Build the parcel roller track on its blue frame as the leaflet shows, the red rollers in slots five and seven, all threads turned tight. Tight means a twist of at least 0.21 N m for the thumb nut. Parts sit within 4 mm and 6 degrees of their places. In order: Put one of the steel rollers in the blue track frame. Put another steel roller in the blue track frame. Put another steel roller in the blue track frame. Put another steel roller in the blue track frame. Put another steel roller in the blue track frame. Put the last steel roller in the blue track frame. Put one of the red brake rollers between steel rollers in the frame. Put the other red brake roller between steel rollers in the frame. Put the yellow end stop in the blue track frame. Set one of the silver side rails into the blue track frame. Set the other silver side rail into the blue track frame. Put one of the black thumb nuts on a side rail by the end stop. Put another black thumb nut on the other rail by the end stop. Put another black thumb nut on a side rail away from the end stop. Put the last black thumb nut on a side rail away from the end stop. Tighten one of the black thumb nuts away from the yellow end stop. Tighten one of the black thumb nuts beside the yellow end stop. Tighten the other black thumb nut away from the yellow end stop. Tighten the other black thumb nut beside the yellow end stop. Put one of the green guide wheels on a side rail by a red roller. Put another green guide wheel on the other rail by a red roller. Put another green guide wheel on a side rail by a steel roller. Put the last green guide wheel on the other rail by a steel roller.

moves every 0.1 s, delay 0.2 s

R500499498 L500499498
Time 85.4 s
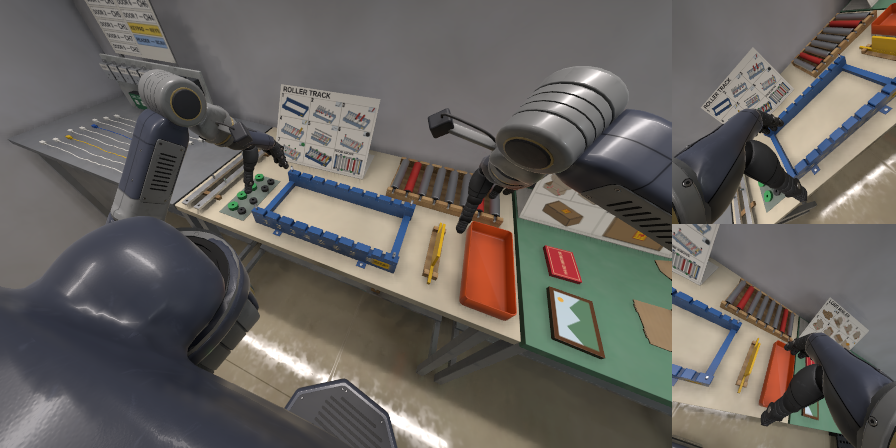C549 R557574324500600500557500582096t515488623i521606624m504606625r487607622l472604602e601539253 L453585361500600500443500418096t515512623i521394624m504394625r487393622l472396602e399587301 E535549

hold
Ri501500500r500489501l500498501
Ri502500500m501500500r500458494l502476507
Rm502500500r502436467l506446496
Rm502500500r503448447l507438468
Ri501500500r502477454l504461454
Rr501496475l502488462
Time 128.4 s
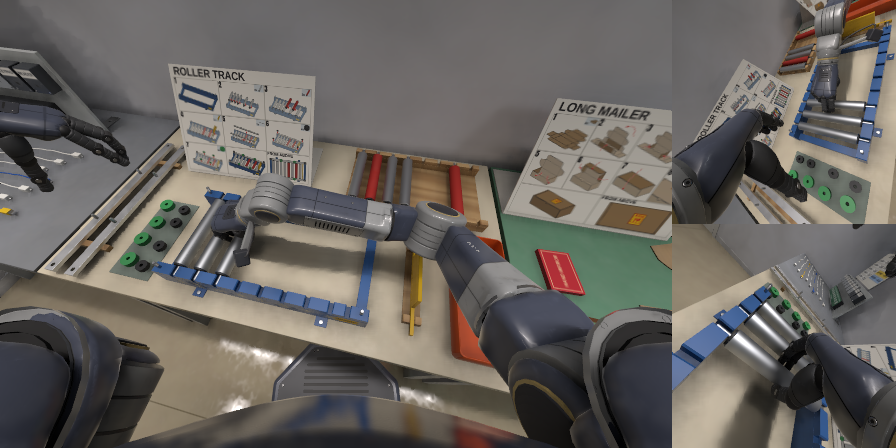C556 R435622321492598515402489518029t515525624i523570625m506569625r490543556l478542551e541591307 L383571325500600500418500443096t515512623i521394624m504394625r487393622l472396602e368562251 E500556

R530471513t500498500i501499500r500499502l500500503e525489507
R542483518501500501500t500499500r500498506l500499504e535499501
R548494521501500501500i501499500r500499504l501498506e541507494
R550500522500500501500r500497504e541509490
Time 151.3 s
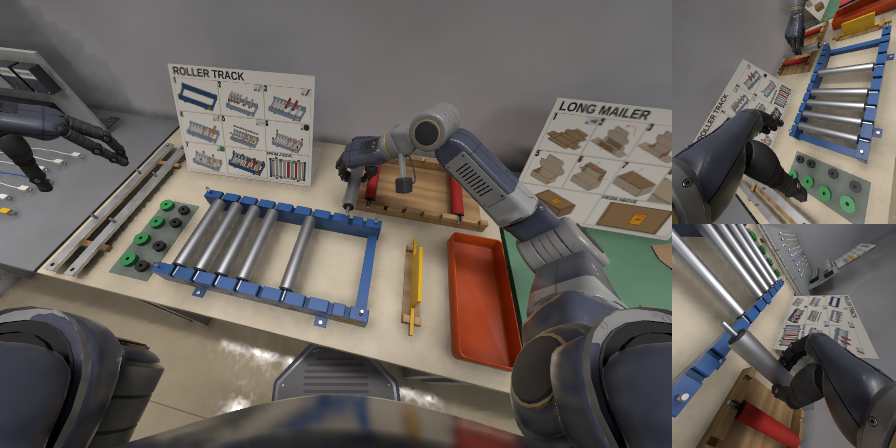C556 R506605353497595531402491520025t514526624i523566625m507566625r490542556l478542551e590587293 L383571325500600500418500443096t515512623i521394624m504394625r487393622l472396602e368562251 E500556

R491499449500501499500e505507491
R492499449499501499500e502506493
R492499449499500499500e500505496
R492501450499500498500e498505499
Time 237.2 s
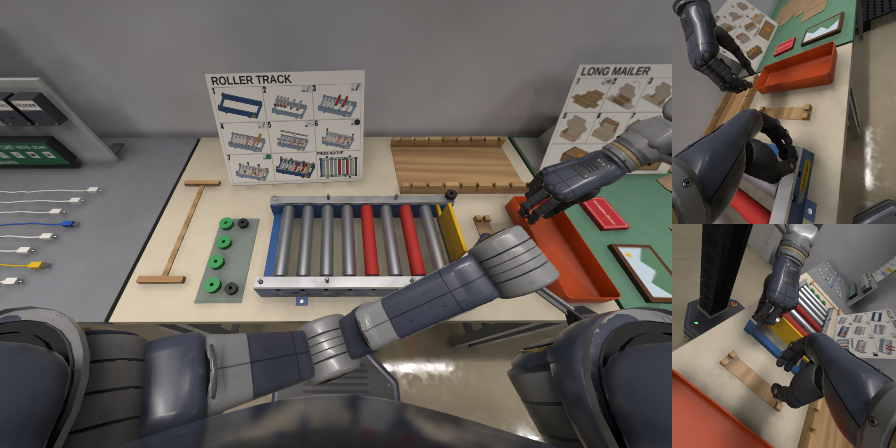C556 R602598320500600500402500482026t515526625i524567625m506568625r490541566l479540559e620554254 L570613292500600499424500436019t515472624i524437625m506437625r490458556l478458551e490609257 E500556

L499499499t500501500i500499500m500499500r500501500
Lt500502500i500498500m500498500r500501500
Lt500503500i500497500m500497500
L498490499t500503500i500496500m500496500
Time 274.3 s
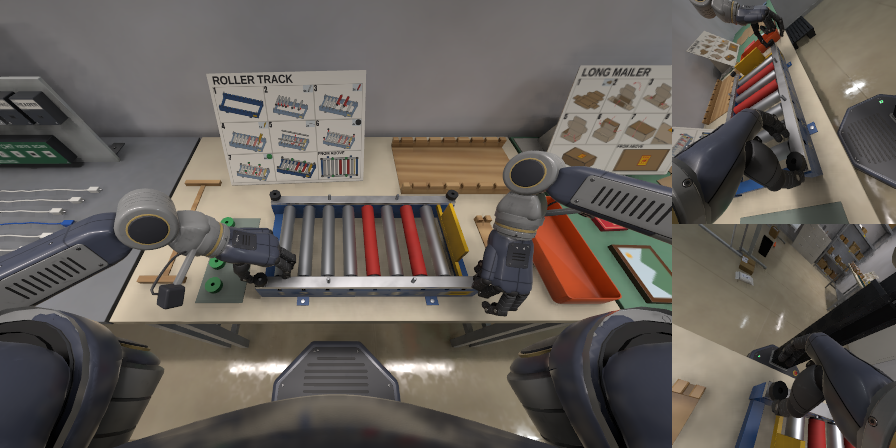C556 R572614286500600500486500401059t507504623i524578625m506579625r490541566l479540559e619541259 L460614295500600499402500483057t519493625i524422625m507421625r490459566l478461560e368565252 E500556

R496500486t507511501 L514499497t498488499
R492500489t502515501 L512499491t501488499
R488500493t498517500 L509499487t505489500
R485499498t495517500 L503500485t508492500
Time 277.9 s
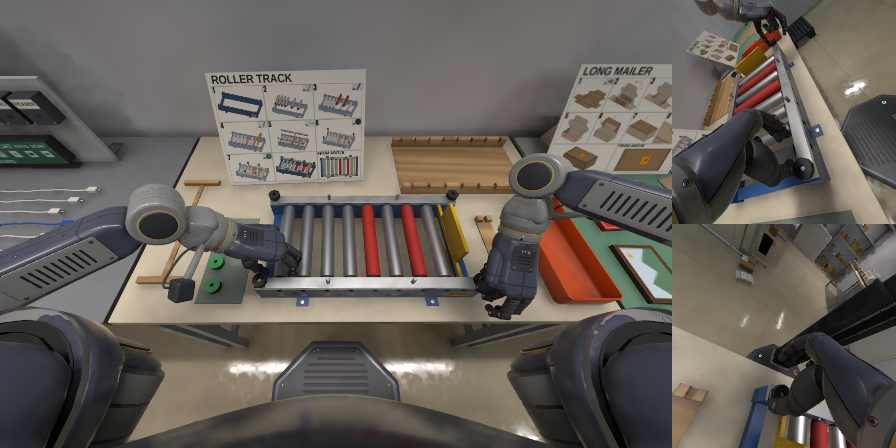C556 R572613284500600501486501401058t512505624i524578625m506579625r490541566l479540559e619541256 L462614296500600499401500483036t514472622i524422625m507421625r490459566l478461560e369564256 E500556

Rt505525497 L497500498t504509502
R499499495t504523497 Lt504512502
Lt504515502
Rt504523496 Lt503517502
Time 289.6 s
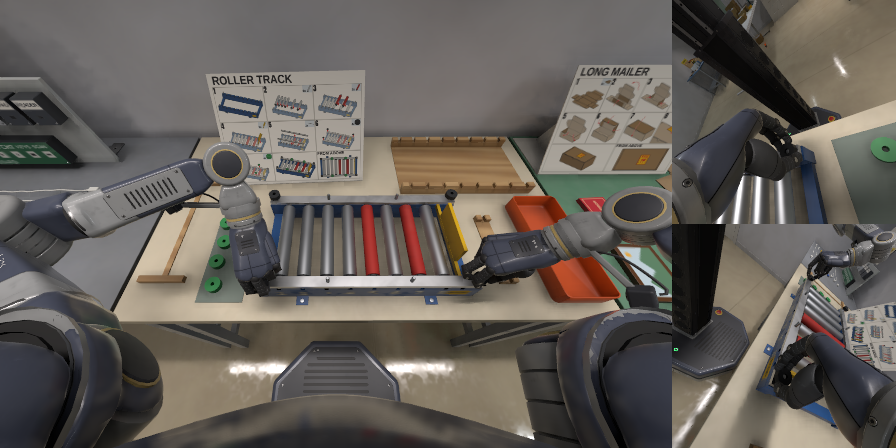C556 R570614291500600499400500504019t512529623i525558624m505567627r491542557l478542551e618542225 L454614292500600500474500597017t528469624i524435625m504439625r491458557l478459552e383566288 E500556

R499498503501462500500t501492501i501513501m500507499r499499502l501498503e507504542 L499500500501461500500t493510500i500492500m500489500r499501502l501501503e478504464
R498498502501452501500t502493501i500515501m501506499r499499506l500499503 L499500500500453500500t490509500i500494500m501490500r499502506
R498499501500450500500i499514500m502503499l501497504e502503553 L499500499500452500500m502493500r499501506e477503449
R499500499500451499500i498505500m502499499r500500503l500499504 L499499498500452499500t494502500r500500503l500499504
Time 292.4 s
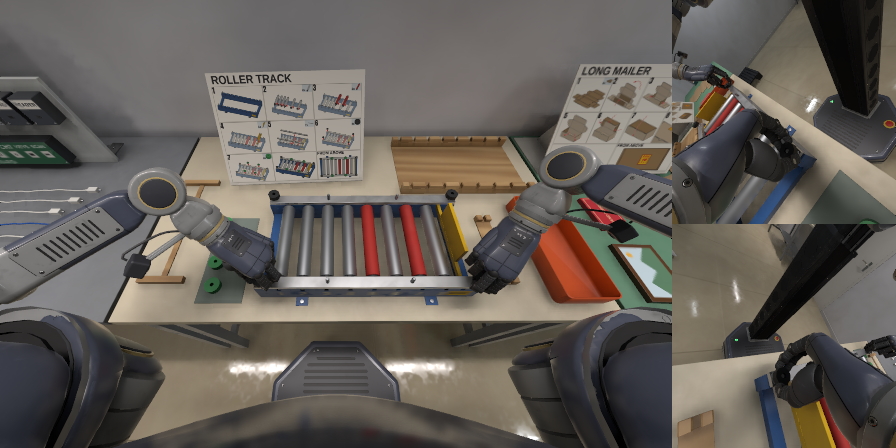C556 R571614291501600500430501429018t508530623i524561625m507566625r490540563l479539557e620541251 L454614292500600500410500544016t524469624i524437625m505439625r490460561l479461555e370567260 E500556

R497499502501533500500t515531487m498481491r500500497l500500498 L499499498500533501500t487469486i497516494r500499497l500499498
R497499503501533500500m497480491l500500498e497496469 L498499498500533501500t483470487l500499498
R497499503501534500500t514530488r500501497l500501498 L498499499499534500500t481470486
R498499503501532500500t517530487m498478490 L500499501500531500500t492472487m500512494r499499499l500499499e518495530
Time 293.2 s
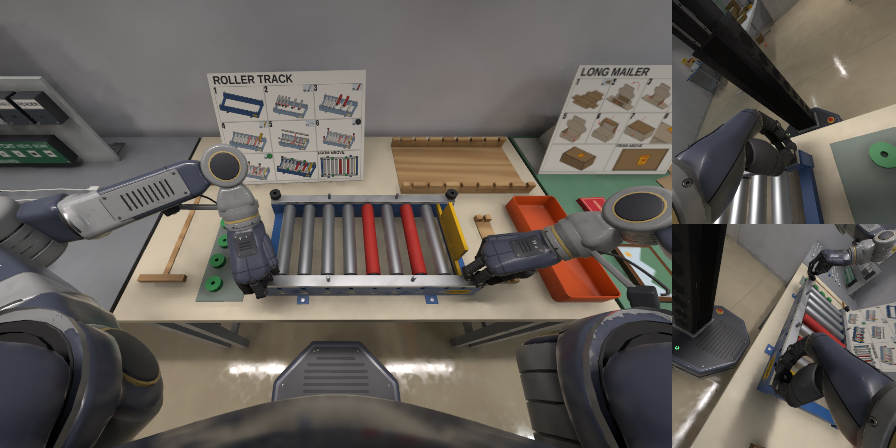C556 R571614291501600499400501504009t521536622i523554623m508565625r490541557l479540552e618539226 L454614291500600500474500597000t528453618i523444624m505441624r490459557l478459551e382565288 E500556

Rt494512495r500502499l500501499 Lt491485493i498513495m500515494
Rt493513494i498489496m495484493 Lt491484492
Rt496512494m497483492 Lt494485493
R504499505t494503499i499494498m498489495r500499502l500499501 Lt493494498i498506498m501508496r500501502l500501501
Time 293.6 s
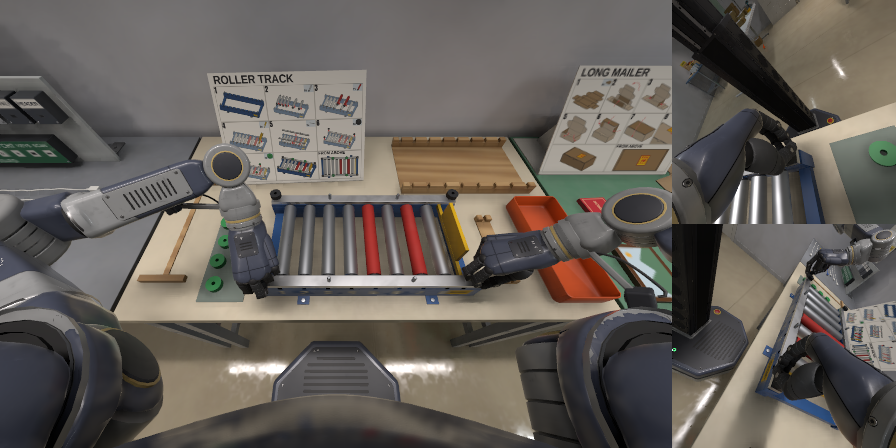C556 R570614291500600499400500505000t526549618i523555624m508561625r490542556l478542551e619539225 L454614291500600499475501597000t528452619i524444624m504441624r490457556l478458551e383565288 E500556

R504498506t491486505i501507501m499502499r500499503l501499503 L503498505t491513504i499493501m501496499r500501503l501501503
Rt489473506i501516501m500511499r500498508l501498507 Lt490527505i501484501m501487500r500502508l501503506
R505499505501497499500t489471506i501516501m500513500r500499505l501499505 Lt488531506i501484501m501485501r500501505l501502507
R505501505501479499500t486467506e505501524 Lt486535506i500489501m502488501
R506504505501460499500t485467504r500500502l500500502e508506543 Lt485530503m501496500r500500502
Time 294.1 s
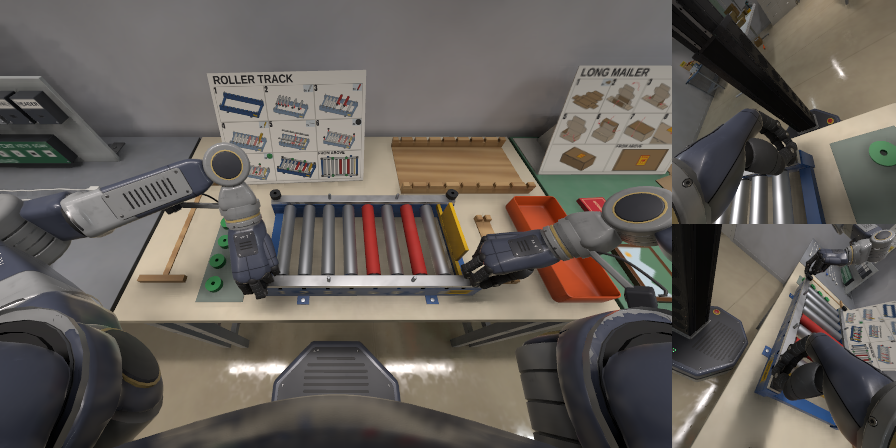C556 R570613291500600499400500506001t527546619i523562625m506564625r490541559l479540554e619539225 L454613291500600499475501597001t529453619i524438625m505437624r490459559l479460554e383565288 E500556

R502503502500452500500t488481500m500501500e506507550 Lt489512500r500500502
R499499499499451500500t499500500r500500502l500500502 L499500499t498497500m500501500l500500501
R498498497500451499500t503508500r500500502e498502550 Lt501491500r500500502
R499498497500451499500t505510501l500499501e494497547 Lt503491500
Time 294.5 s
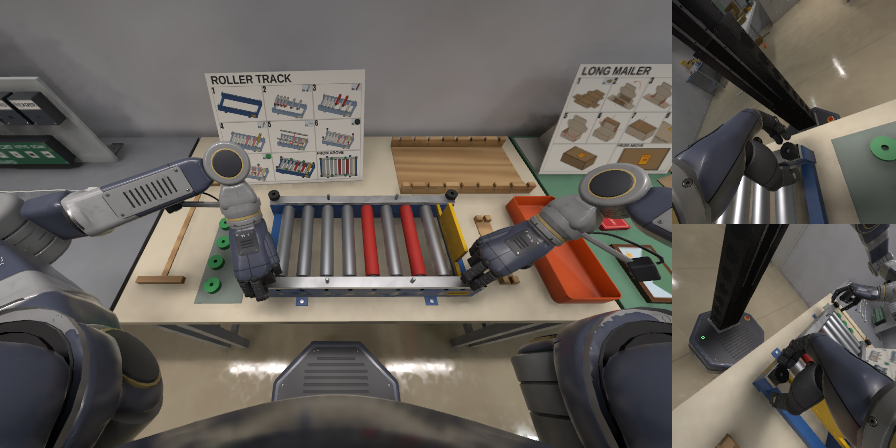C556 R570613292500600501409500458047t512511624i524573625m506574625r490541564l479540558e620541238 L454613292500600499475501597048t513489624i524427626m506426625r490459564l479461559e383565287 E500556

R500499499499451499500
R500500500499455500500t501503500e490499539
R499500500500472500500
hold
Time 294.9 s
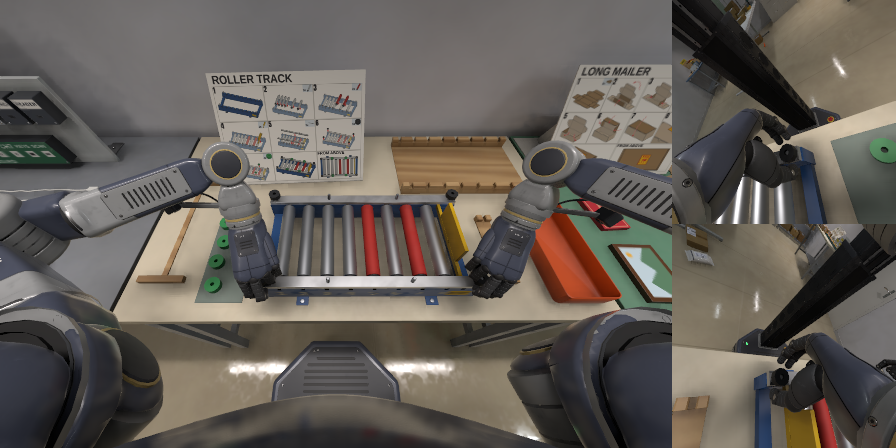C556 R571613292500600501462501408039t515519625i524573625m506574625r490541566l478539559e619541259 L454613291500600500474500597038t514480624i524427626m506427625r490460566l478461560e383565288 E500556

R500499498500499500500
hold
hold
R499501500t500503500i500496500m500496500
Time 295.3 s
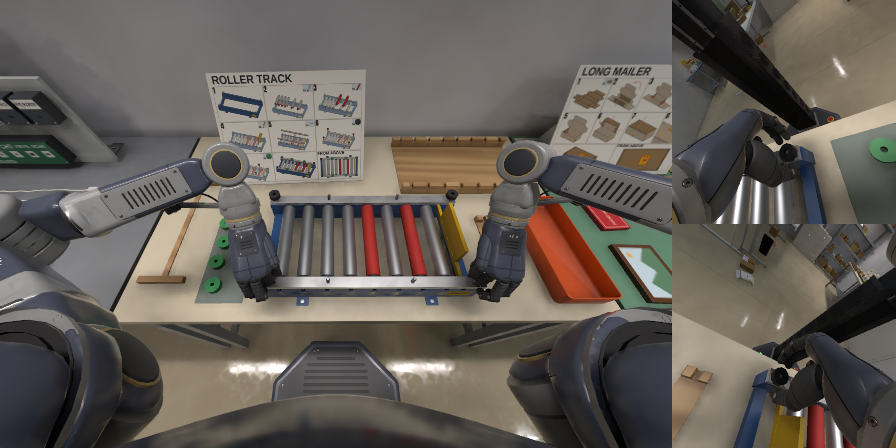C556 R570613292500600500486500401038t515521624i524573625m506574625r490541566l478539559e617541264 L454613291500600500474500597038t514480624i524427626m506427625r490460566l478461560e383565287 E500556

Rt500504500i500495500m500495500
Rt500504500i500495500
R499500499t500504500i500495500m500495500
Rt500504500i500495500m500495500
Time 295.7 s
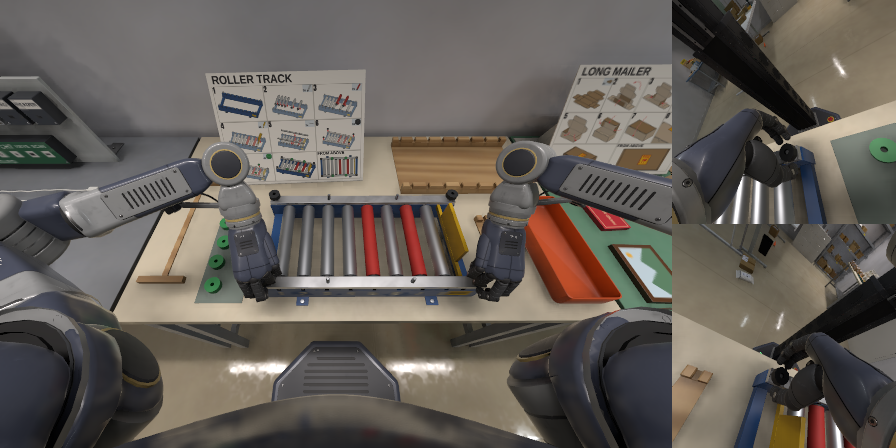C556 R570613292500600500486500401033t515522624i524570625m506571625r490541566l478539559e617541264 L454613291500600500474500597038t514480624i524427626m506427625r490460566l478461560e383565287 E500556

Rt500504500i500495500m500495500
Rt500504500i500495500m500495500
R500499499500502500500t500501500i500499500m500499500
R500500499500514500500t501512497i499494498m500495498r500500499l501500499
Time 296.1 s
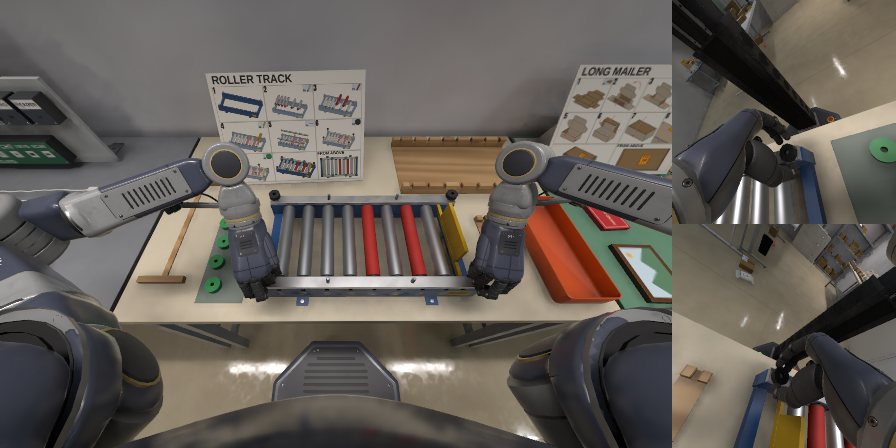C556 R570614292500600500486500401023t515526624i524565626m506565625r490541566l478539559e617541264 L454613291500600500474500597038t514480624i524427626m506427625r490460566l478461560e383565287 E500556

R500500500500526500500t502525492i498488496m500489495r500500497l501500497e505502483
R500500499500531500500t504533486i497484494m499484492
R499499499500532500500t505531487r500500497e506499474
R499499499500533500500t508532487i497484494m499482492r500500497l501501497
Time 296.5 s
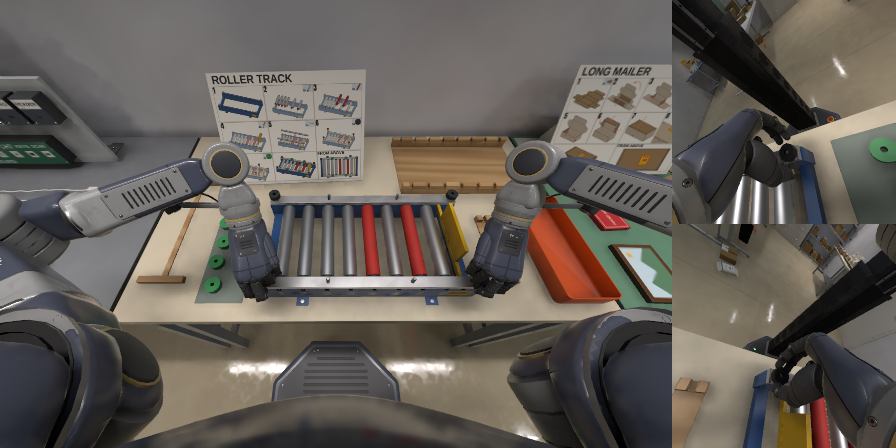C556 R570614292500600500466500406020t514529624i524563625m506564625r490541565l479539558e618541260 L454613291500600500474500597038t514480624i524427626m506427625r490460566l478461560e383565287 E500556

R498499499501533500500t512531487
R497499500501533500500r500500497e502498470
R497499501501533500500t518532487m498481491r500500497l500500498
R497499502501533500500t522532487i496489496m498480491l500500498
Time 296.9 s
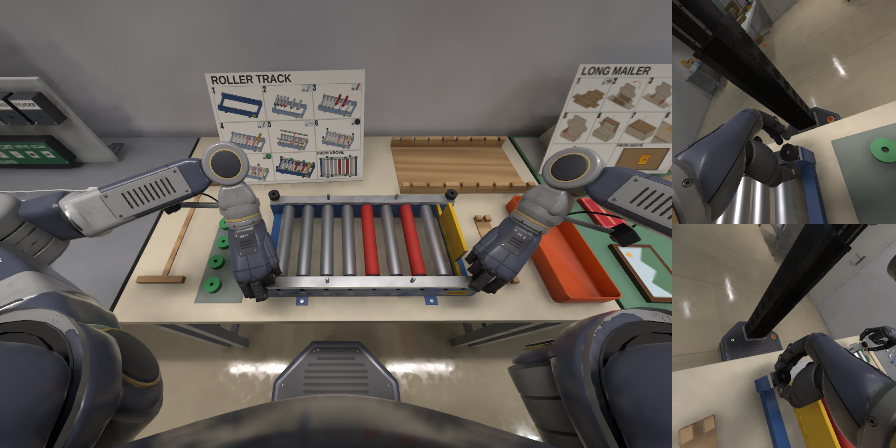C556 R571614291501600499426500433016t505531623i525559624m507565625r490541561l479540555e620542248 L454613292500600500474500597038t514480624i524427626m506427625r490460566l478461560e382565287 E500556

R498498503501534500500e497495467
R500498500501534500500t525531487i495485494m500483492r500501498l500501498
R500499499501531500500
R501499497500519500500t526529487i495480492m500486494
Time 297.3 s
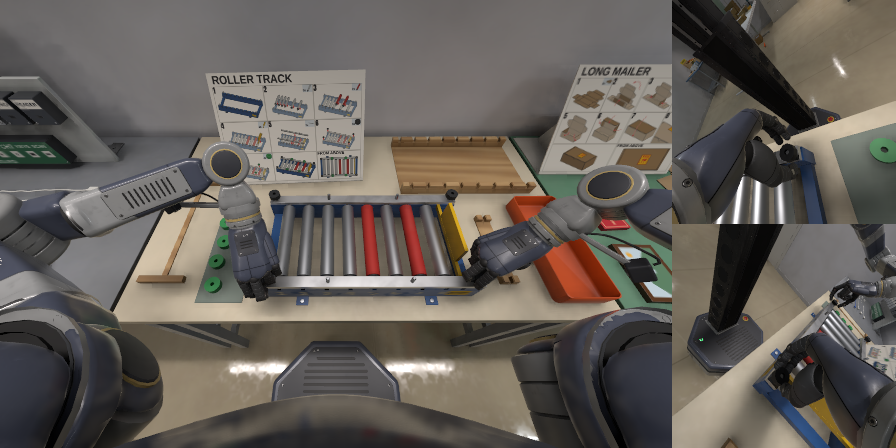C556 R570614292500600499403500476013t502533622i525560625m506562625r490540558l479540553e620541234 L454613292500600500474500597038t514480624i524427626m506427625r490460566l478461560e383565287 E500556

Rt513526489i497483493m500490495r499501499l500501499e497493492
R501498495501502499500
hold
hold
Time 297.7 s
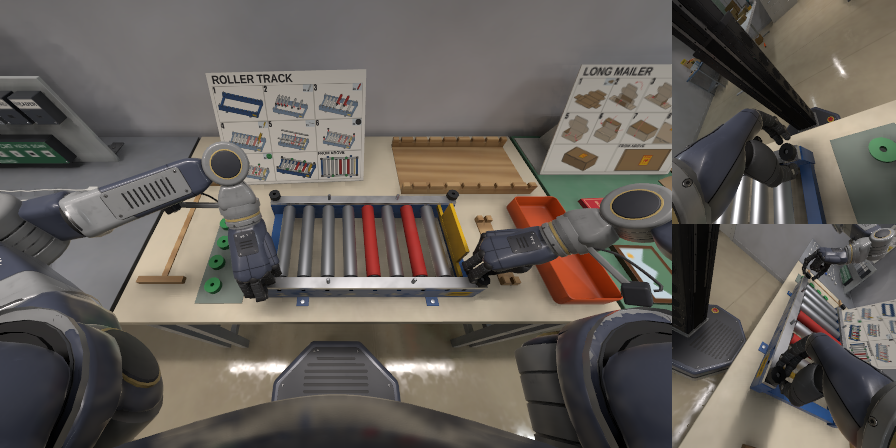C556 R570614293499600500400499505008t506536622i523563626m506556623r490541557l479541551e619539225 L454613291500600500474500597038t514480624i524427626m506427625r490460566l478461560e383565287 E500556

Rt513522492m500492496r500501500 L500499498501482500500t501504500i500496500m500496500
R501497493t512511496i498490496m500499498r500500501l500499501 L500500498501463500500t501505500i500495500m500495500e479502467
Rt509492502i499504499m500512501r500499506l501499503 L500500498500457500500
R501495493t510478504i499514500m500519502l501498507 L500499498500458500500
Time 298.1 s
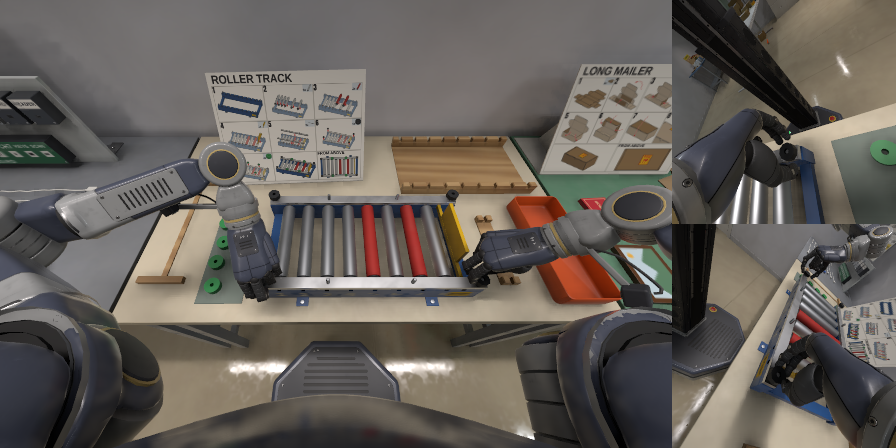C556 R570614293500600501400500507005t504539621i524563626m506557623r490542556l478541551e618539224 L454613291500600500464500593039t515480624i524427626m506426625r490460566l478461560e381565284 E500556

R500484493t511476504i500515500m500521503r500499504l500499505 L500499498501458500500t500501500e481501454
R500472498t511479502i500513500m500513502r500498504l500499503e498496497 L499499498501457500500
R500466512500498500500t504491500i500504500m500505500l500500502e502501509 L499500499500457499500
R499466526499497500500t500499500r500499503e507506525 L500498500500461499500
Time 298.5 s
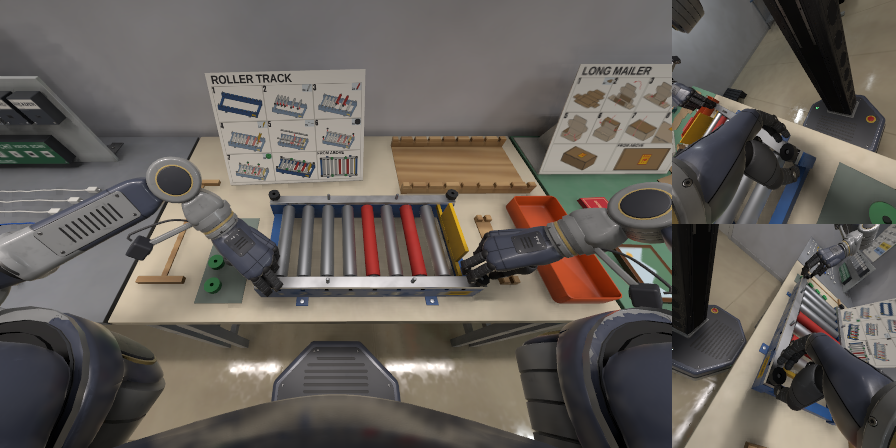C556 R570610292500600500400500506037t513522624i524574626m506574625r490541562l479539556e617537223 L454613291499600500415499552047t515484624i524422626m506422625r490460566l478461560e371566265 E500556

R499478540499497500500m500499500e509510543 L500487501500476500500
R500492549500497500500r500501501l500500502e507510553 L500475502500491500500
R501499553500496500500r500501501e502507557 L501467510500495500500
R500500553500496500500t500501500e497505556 L500465520500493500500
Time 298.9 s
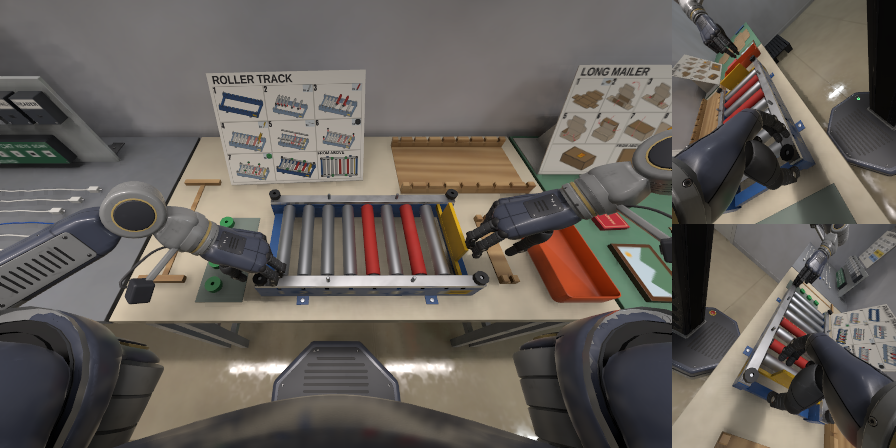C556 R570597303500600500400500503050t516514625i524579626m506579625r490539565l478539558e620539234 L454611292499600500400499501048t515485624i524422626m506422625r490460566l478461560e368564250 E500556

R499500552501496499500e492504555 L500476530500488500500
R499500551501496499500l501500500e488504552 L499490538500484500500
R500501551501496500500e484506551 L499497543501483500500
R500505549501497500500e481509549 L500499544501483500500
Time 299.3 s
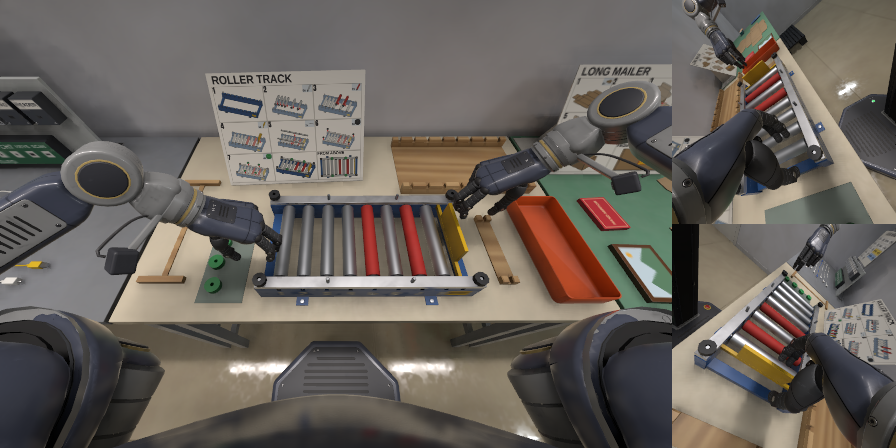C556 R570597326500600499400500497048t515515625i524578626m506578626r490540566l478539560e619542258 L454598300499600500401499488048t515485624i524422626m506422625r490460566l478461560e367556254 E500556

R500516535501498499500e484512537 L500500543501483500500
R500525520501498499500e489514523 L500499543501482500500
R500524507 L500499542501482500500
R500519500 L500499542501483500500
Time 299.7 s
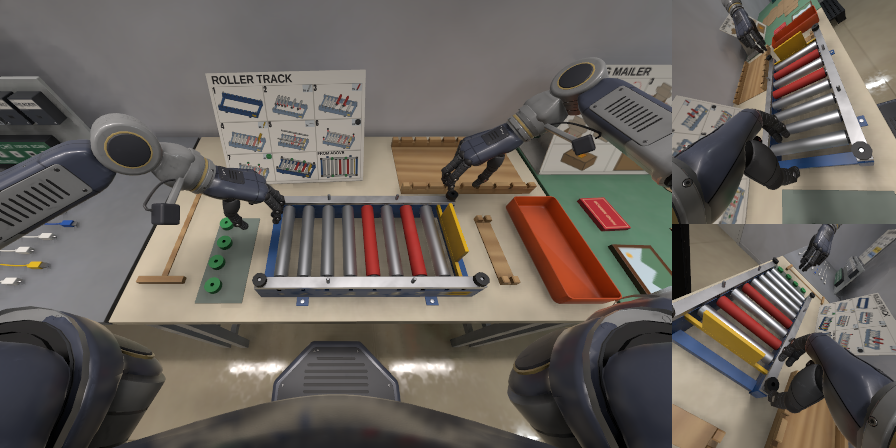C556 R570601346500600499400500492048t515515625i524578626m506578626r490540566l479539560e612546278 L454597320499600500407499462048t515485624i524422626m506422625r490460566l478461560e370551263 E500556

R500516499 L499502542501483500500e511492524
R500514499 L499506541501483500500e512491523
R500508499 L500516530501488500500e509500518
L500524517501493500500e506507512
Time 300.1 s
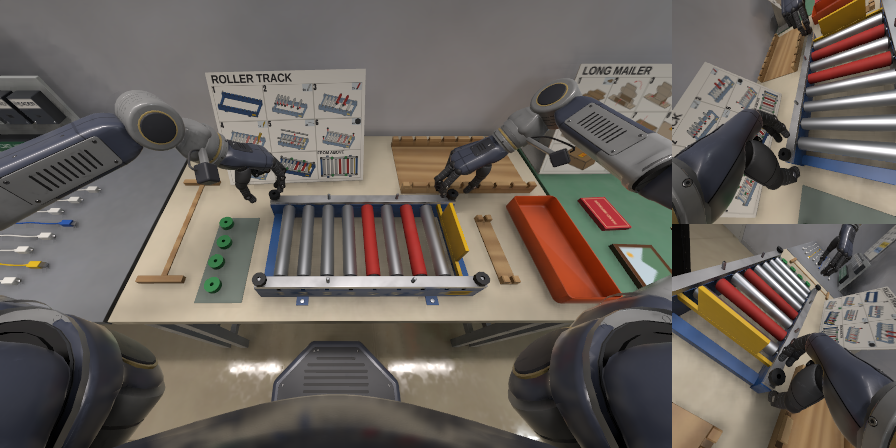C556 R570610349500600500400500491048t515515625i524578626m506578626r490540566l479539560e611551280 L454597339499600500421499439048t515485624i524422626m506422625r490460566l478461560e374547274 E500556

R500499498500500500500 L499524506
L499520500
L500517499
L500515499
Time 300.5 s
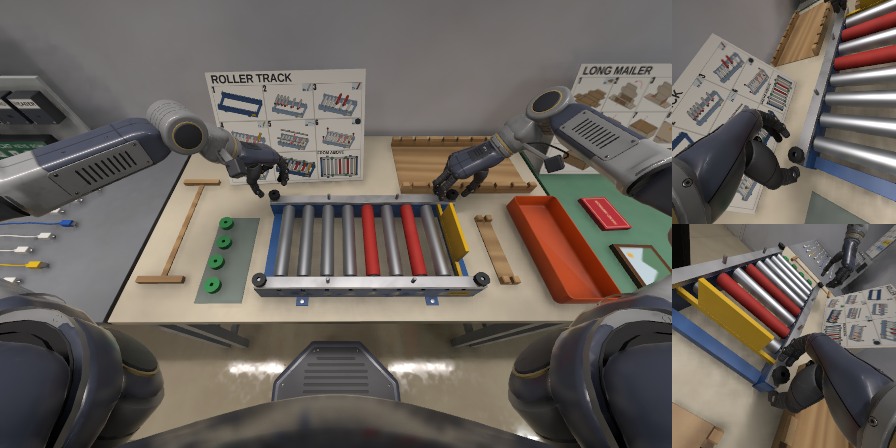C556 R570612348500600500400500491048t515515625i524578626m506578626r490540566l479539560e611552280 L454606348499600500429499429048t515485624i524422626m506422625r490460566l478461560e377549279 E500556

L500508499
hold
hold
R489499493e500496500 L504499509e505498511
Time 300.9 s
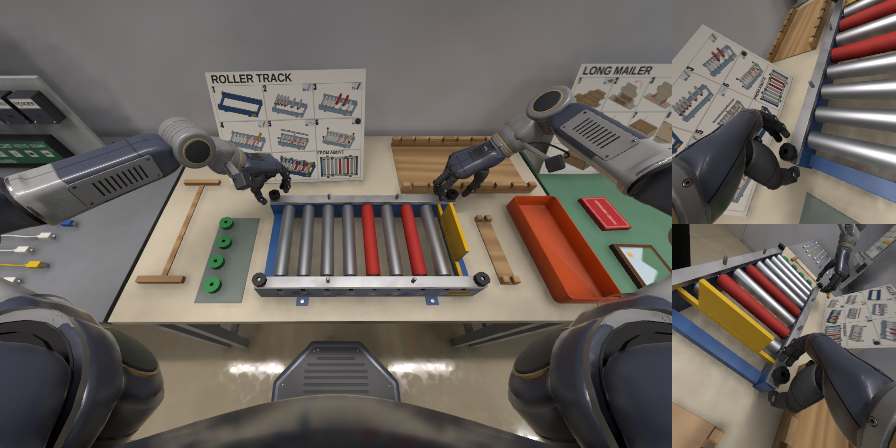C556 R571612348500600500400500491048t515515625i524578626m506578626r490540566l479539560e611552280 L454612348499600500429500430048t515485624i524422626m506422625r490460566l478461560e377552280 E500556

R479499488e502495497 L508499519500499499500e511499518
R481500490e502497496 L507500519
R485500493 L506500514500500500500
R486499498t500507500 L509499509t500492500
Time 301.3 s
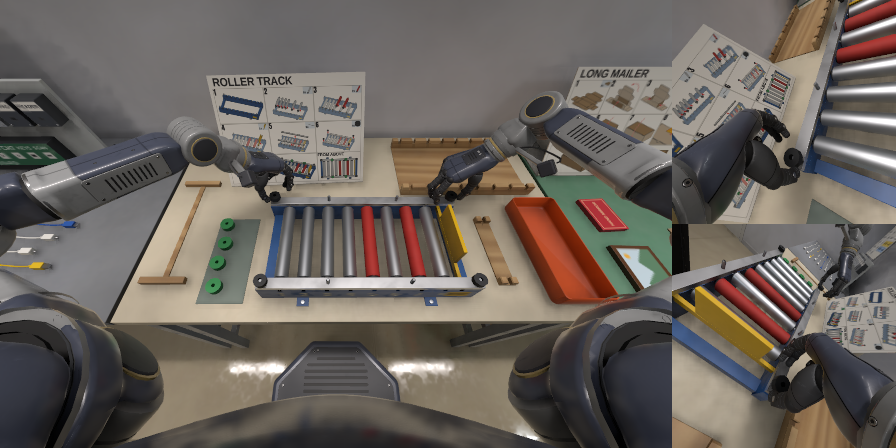C556 R566614346501600500400501491050t515513625i524578626m506578626r490540566l479539560e611552279 L456614353500600500429500429051t516488625i524422626m506422625r490460566l478461560e379554283 E500556

R486499502t499509500 L512499505t502490500
R488499507t496511499 L514499501t505488500
R491499511t492511499 L514499495t508488500
R498499513t489508499 L512500490t510491500
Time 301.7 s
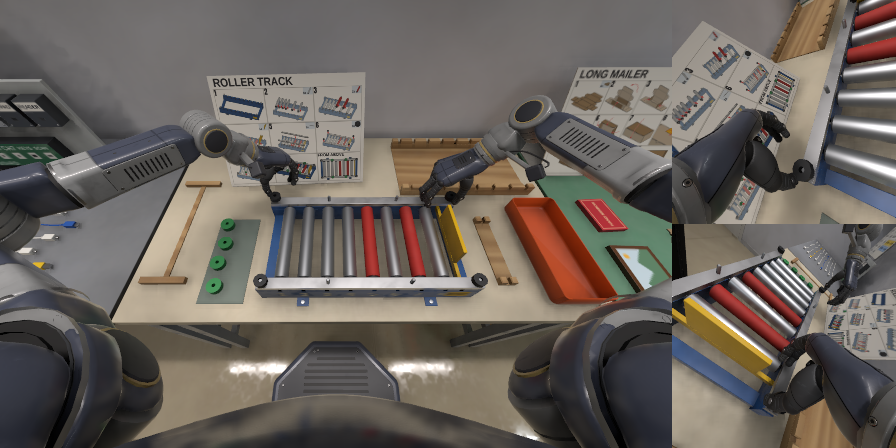C556 R561614345501600499400501492054t521509625i524578626m506578626r490540566l479539560e611552279 L459614358499600500429499429054t509491624i524422626m506422625r490460566l478461560e383554288 E500556

R504499513t488502499 L509500486t512496500
R509500509t491496500 L503500485t510503501
R512500505t494492500 L497500485t507507501
R513500501t498491501e499500501 L491500488t503509501
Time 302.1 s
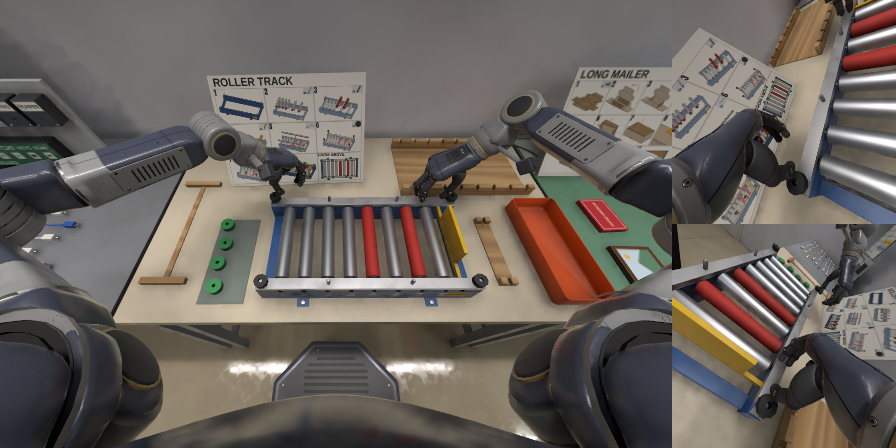C556 R559614349500600500400500492038t515525623i524578626m506578626r490540566l479539560e609553283 L463614355500600500429500429037t514474623i524422626m506422625r490460566l478461560e384554289 E500556

R513500497t502489501e501499499 L488500492t499510501
R511500492t504489501e504499494 L487500498t496509501
R508500488t506491501e505498493 L487500502t494509501
R502499487t509494501 L489499507t492507500e499501499
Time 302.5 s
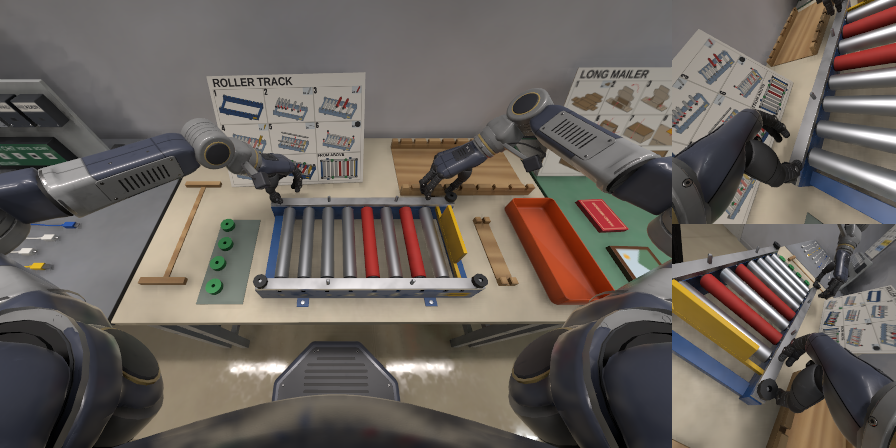C556 R564614351500600500400500491043t507520623i524578626m506578626r490540566l479539560e609553283 L461614351500600500430500429043t523480624i524422626m506422625r490460566l478461560e380554285 E500556

R497498487t509499501 L493499511t491503500e501500503
R492499490t507502501 L498499512t490499500e504501507
R489500493t505505501 L503499512t491494500e507502510
R488500498t503507500 L508499510t493491499e508501511
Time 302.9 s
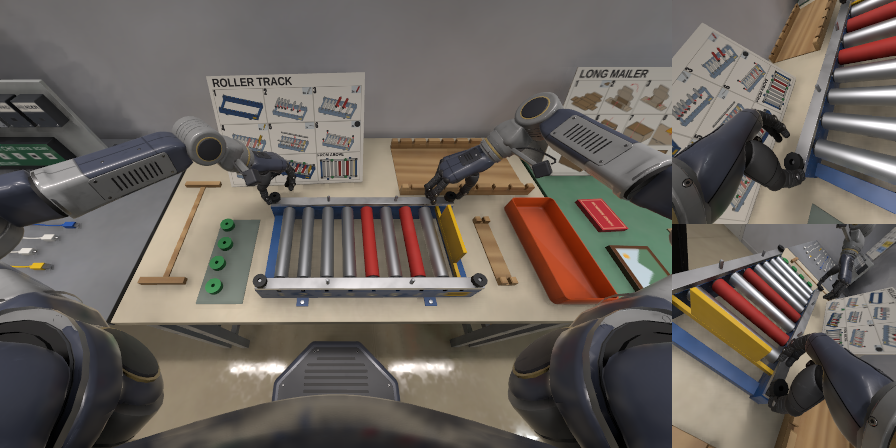C556 R565614346500600500400500491055t513508624i524578626m506578626r490540566l479539560e611552280 L457614353499600500430499429056t520493625i524422626m506422625r490460566l478461560e380554284 E500556

R487500502t501509500 L512499506t497489499e508500511
R489499506t498511499 L513499501t502488500e507499509
R492499510t495509499 L513499496t506489500e504499506
R497500512t492509499 L512499491t509491501e502499503
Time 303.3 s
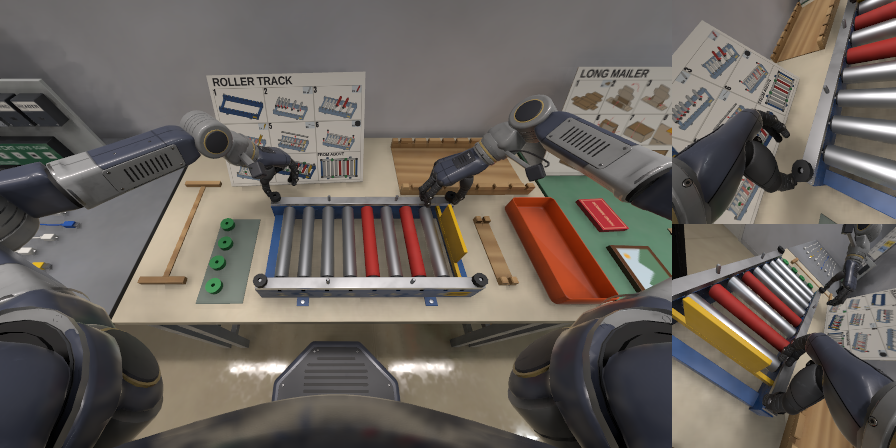C556 R561614345501600500400501492053t522510625i524578626m506578626r490540566l479539560e611551280 L459614357499600500430499429054t507491624i524422626m506422625r490460566l478461560e382554288 E500556

R502500513 L509500487t512495501e499497499
R509500510t488499500 L503501485t513501501
R513500506t489494501 L498501485t512507501
R515501502t491490501 L492501487t508512502
